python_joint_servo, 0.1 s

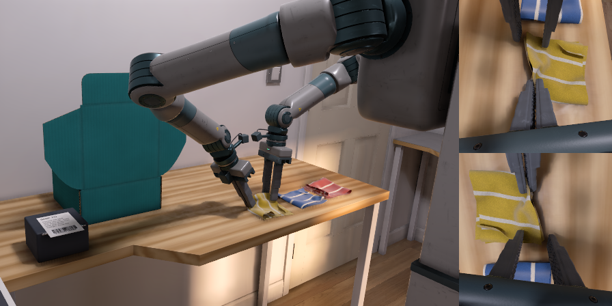R joints 74 23 -113 99 -109 59 8, 510 -61 27, -4 9 -100, 97 -25 -6, 41. L joints 70 31 -114 96 -92 31 -23, 506 31 21, -7 -53 -85, -98 -9 15, 3. Torso joints 887. Base. Camera -410 949 547, 72 -64 -27, -65 -76 6
right.servo_j([1.283, 0.398, -1.979, 1.725, -1.898, 1.034, 0.133])
right.gripper.move(0.041)
left.servo_j([1.215, 0.540, -1.992, 1.680, -1.604, 0.539, -0.400])
left.gripper.move(0.003)
torso.move(0.887)
base.move(0.000, 0.000, 0.000)

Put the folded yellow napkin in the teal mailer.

right.servo_j([1.270, 0.386, -1.997, 1.699, -1.906, 1.010, 0.129])
left.servo_j([1.205, 0.549, -1.984, 1.678, -1.588, 0.528, -0.428])
left.gripper.move(0.006)
